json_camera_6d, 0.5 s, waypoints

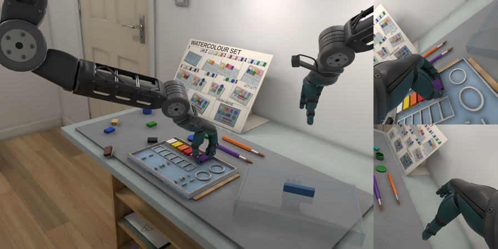R 329 -34 904, -3 92 40, 19 -39 90, 96, tips 15 -12 123, 21 106 124, 4 106 125, -13 107 122. L 47 92 957, -3 91 40, -71 27 -65, 27, tips 15 -25 124, 24 -67 126, 7 -68 125, -10 -43 56. Base. Camera 507, 3 -91 -41
{"right": {"position": [0.329, -0.034, 0.904], "rotation": [-0.982, -0.098, 0.160, 0.186, -0.388, 0.903], "gripper": 0.096, "thumb": [0.015, -0.012, 0.123], "index": [0.021, 0.106, 0.124], "middle": [0.004, 0.106, 0.125], "ring": [-0.013, 0.107, 0.122]}, "left": {"position": [0.047, 0.092, 0.957], "rotation": [0.706, 0.306, -0.639, -0.708, 0.267, -0.654], "gripper": 0.027, "thumb": [0.015, -0.025, 0.124], "index": [0.024, -0.067, 0.126], "middle": [0.007, -0.068, 0.125], "ring": [-0.010, -0.043, 0.056]}, "base": [0.000, 0.000, 0.000]}

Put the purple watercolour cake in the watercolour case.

{"right": {"position": [0.329, -0.034, 0.904], "rotation": [-0.982, -0.098, 0.160, 0.186, -0.388, 0.903], "gripper": 0.096, "thumb": [0.015, -0.012, 0.123], "index": [0.021, 0.106, 0.124], "middle": [0.004, 0.106, 0.125], "ring": [-0.013, 0.107, 0.122]}, "left": {"position": [0.044, 0.088, 0.954], "rotation": [0.706, 0.306, -0.639, -0.708, 0.264, -0.655], "gripper": 0.036, "thumb": [0.015, -0.020, 0.124], "index": [0.024, -0.072, 0.125], "middle": [0.007, -0.072, 0.125], "ring": [-0.010, -0.043, 0.056]}, "base": [0.000, 0.000, 0.000]}
